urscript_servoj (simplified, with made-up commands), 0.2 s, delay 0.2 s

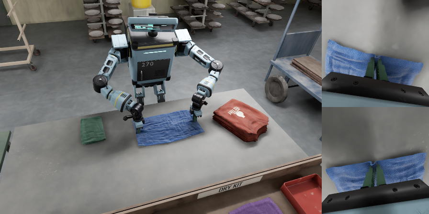R joints 89 36 -96 85 76 -72 -41, 512 -215 816, 1 1 -100, -100 -4 -1, 7. L joints 89 39 -96 88 75 -72 -36, 499 225 816, 0 0 -100, 100 3 0, 7. Torso joints 476. Base. Camera 1590 -373 2004, -72 21 -66, 26 96 3
right: servoj([1.5455, 0.6341, -1.6686, 1.4796, 1.3271, -1.2542, -0.7130])
right: rq_move(238)
left: servoj([1.5448, 0.6764, -1.6787, 1.5399, 1.3141, -1.2575, -0.6218])
left: rq_move(238)
set_torso([0.476])
set_base([0.000, 0.000, 0.0000])

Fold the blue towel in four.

right: servoj([1.5578, 0.6411, -1.6745, 1.4943, 1.3353, -1.2600, -0.7074])
right: rq_move(236)
left: servoj([1.5510, 0.6857, -1.6754, 1.5556, 1.3161, -1.2652, -0.6176])
left: rq_move(236)
